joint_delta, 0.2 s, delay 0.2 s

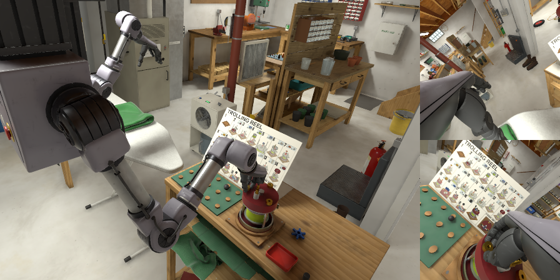R joints 12 17 114 21 -87 0, 516 -325 159, 0 1 -100, 99 15 0, 15, tips 11 33 124, 22 63 125, 5 62 125, -12 41 58, -27 38 54. L joints 53 27 97 28 -112 3, 592 425 416, 0 0 -100, -100 0 0, 96, tips 15 12 123, 26 -105 124, 5 -106 125, -16 -106 122, -40 -102 103. Torso joints 804. Base. Camera -148 -771 805, 61 60 -51, 73 -68 7

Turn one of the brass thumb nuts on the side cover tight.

R503495499491494500504t503498500i500502500m500502500r500500499l500501499 Lt500500500 B500500500
